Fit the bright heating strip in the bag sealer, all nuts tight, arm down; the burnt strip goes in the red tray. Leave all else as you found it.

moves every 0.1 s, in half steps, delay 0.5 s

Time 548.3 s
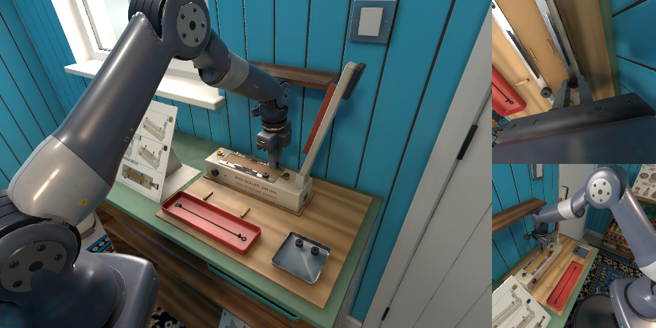C536 R517627422503600504576495565018e472518367

R500500497504608504500
R499500499504608504500
R499500499503608506500
R499500499503608506500
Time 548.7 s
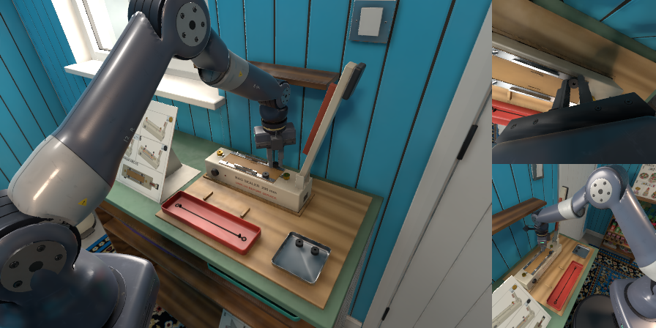C536 R517627422503600504599498487018e472518367

R500500497504608504500
R500500497504608504500
R500500497504608504500
R500500497504610504500
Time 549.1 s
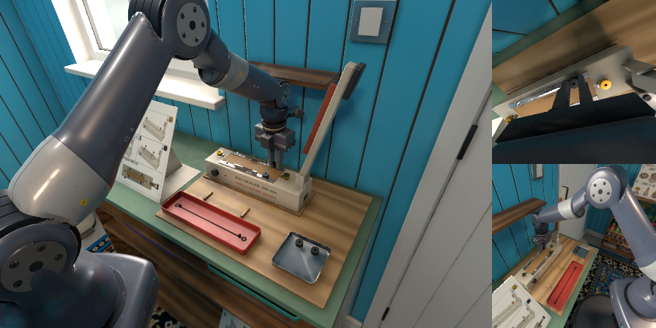C536 R517627422503600504558501418018e472518367

R500500497504610504500
R500500497504608504500
R500500497504602504500
R500500497503564503500
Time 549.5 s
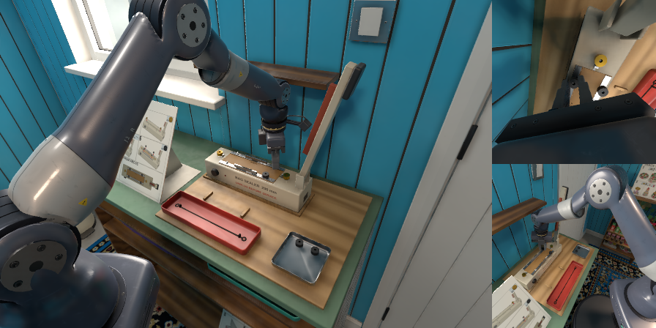C536 R517627422503600503480504402018e472518367

R500500497503522500500
hold
hold
R500500497499480499506
